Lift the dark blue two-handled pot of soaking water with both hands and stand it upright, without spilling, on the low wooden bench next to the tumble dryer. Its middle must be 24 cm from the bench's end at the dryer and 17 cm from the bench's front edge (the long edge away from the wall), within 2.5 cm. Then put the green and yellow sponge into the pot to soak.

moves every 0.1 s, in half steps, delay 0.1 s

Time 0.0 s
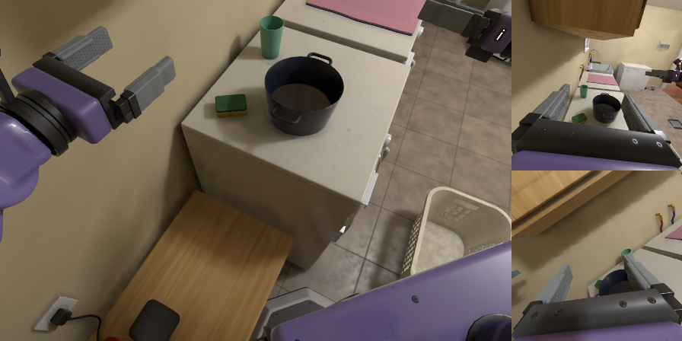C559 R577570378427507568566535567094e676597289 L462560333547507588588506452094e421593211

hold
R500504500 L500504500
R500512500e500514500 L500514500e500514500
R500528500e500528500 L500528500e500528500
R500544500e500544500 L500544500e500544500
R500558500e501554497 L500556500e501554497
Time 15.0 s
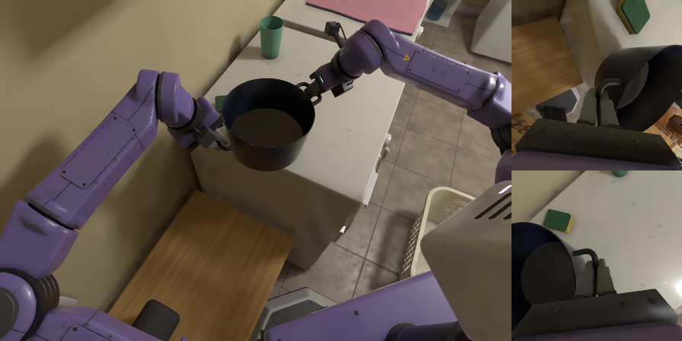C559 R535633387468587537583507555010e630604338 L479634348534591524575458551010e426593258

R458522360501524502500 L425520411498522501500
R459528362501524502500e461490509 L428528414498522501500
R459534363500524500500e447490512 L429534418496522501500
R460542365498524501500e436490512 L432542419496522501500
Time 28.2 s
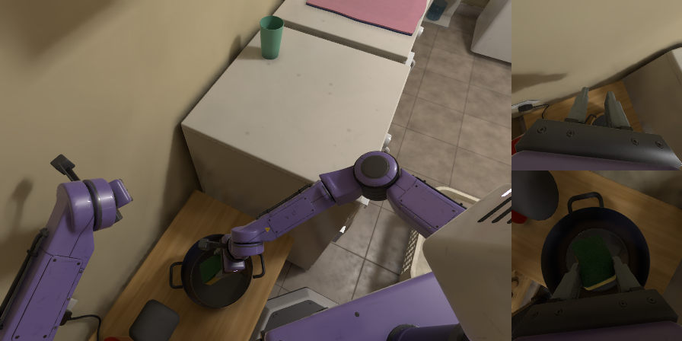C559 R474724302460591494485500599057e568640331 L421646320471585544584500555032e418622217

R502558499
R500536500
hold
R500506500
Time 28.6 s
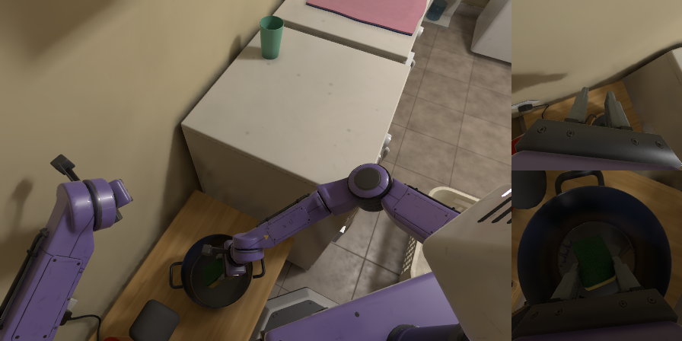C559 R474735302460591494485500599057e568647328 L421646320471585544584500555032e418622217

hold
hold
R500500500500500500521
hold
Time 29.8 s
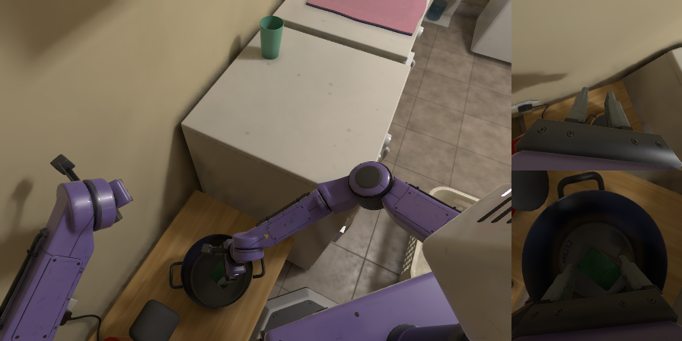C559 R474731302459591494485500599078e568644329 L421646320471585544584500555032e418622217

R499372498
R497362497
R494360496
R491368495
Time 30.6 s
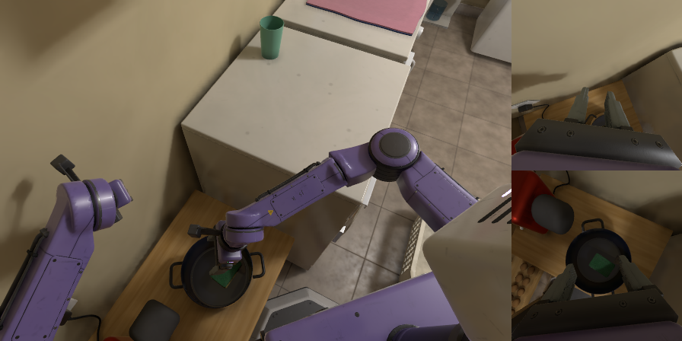C559 R473694301459591494485500599078e571622335 L421646320471585544584500555032e418622217

hold
R499492498
hold
hold
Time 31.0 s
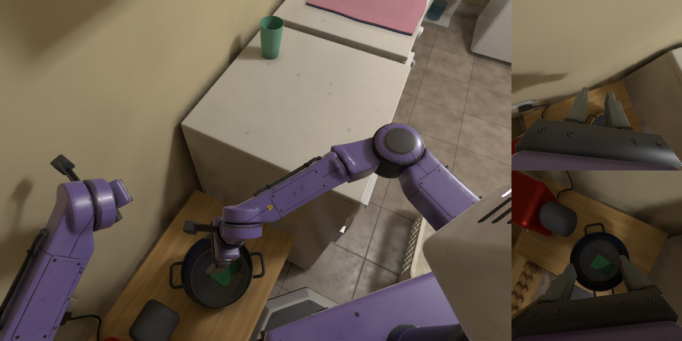C559 R472686300460591494485500599078e570619335 L421646320471585544584500555032e418622217

hold
hold
hold
hold
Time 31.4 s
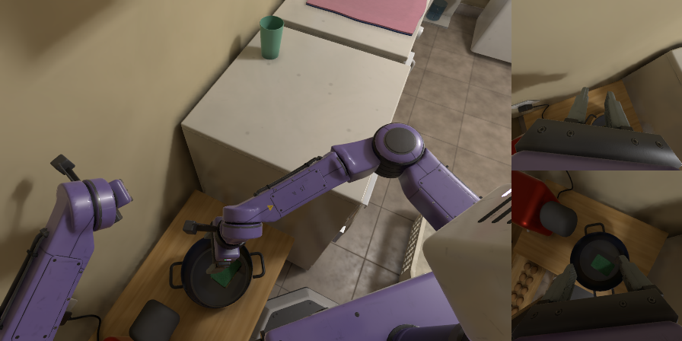C559 R472686300460591494485500599078e570619335 L421646320471585544584500555032e418622217

hold
hold
hold
hold
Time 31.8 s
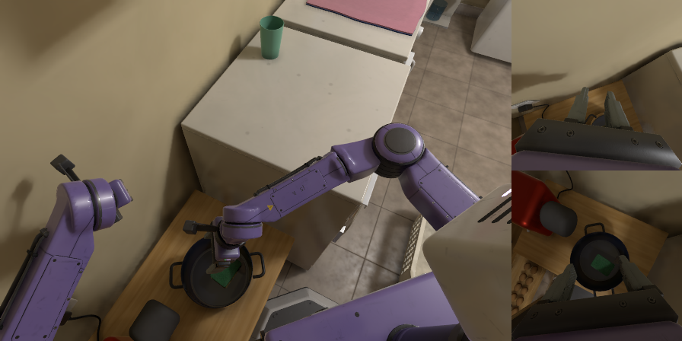C559 R472686300460591494485500599078e570619335 L421646320471585544584500555032e418622217

hold
hold
hold
hold
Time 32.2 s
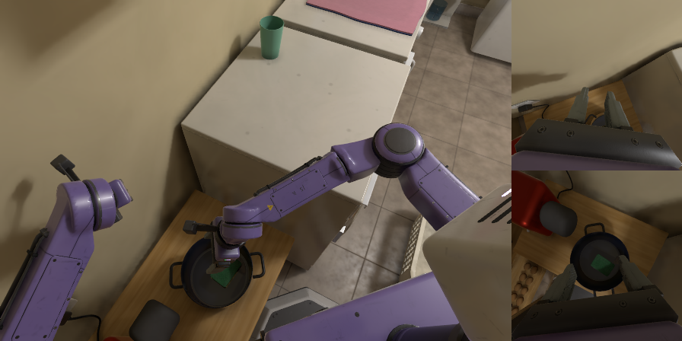C559 R472686300460591494485500599078e570619335 L421646320471585544584500555032e418622217

hold
hold
hold
hold
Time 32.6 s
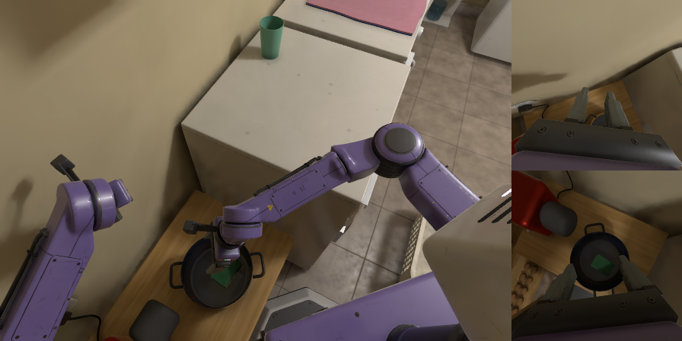C559 R472686300460591494485500599078e570619335 L421646320471585544584500555032e418622217

hold
hold
hold
hold
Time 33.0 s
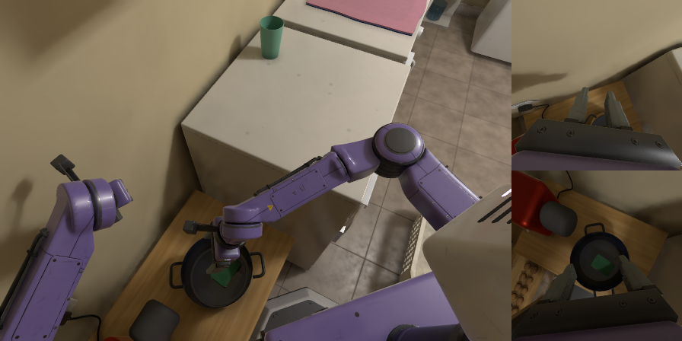C559 R472686300460591494485500599078e570619335 L421646320471585544584500555032e418622217

hold
hold
hold
hold
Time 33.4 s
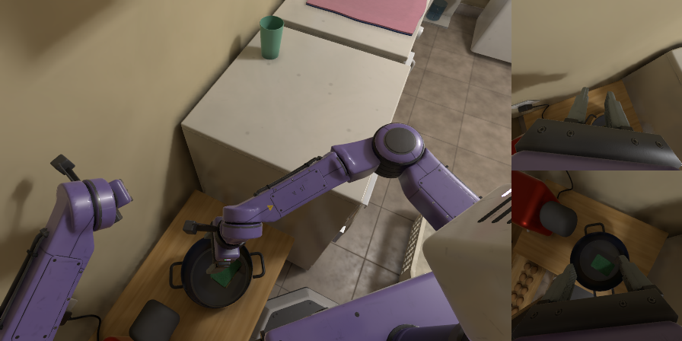C559 R472686300460591494485500599078e570619335 L421646320471585544584500555032e418622217

done
